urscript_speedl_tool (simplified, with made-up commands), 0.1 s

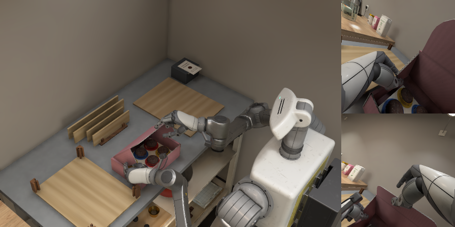R 7 1219 1243, -78 63 5, -61 -77 17, 20, tips 14 25 134, 17 76 135, 7 47 80, -11 44 71. L -127 1398 1220, -36 43 83, 92 1 39, 0, tips 17 -42 134, 18 -59 136, 7 -48 68, -11 -46 60. Base. Camera 1501, 2 67 74, 100 -4 0

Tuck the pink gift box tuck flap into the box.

right: speedl(in_tool([0.007, 0.010, 0.162, 0.09, 0.00, -0.33]), a=5)
right: rq_move(206)
right: set_thumb([0.000, 0.000, 0.000])
right: set_index([0.000, 0.000, 0.000])
right: set_middle([0.000, 0.000, 0.000])
right: set_ring([0.000, 0.000, 0.000])
left: speedl(in_tool([-0.001, -0.003, -0.002, 0.00, 0.00, 0.00]), a=5)
left: rq_move(255)
left: set_thumb([0.000, 0.000, 0.000])
left: set_index([0.000, 0.000, 0.000])
left: set_middle([0.000, 0.000, 0.000])
left: set_ring([0.000, 0.000, 0.000])
set_base([0.000, 0.000, 0.00])
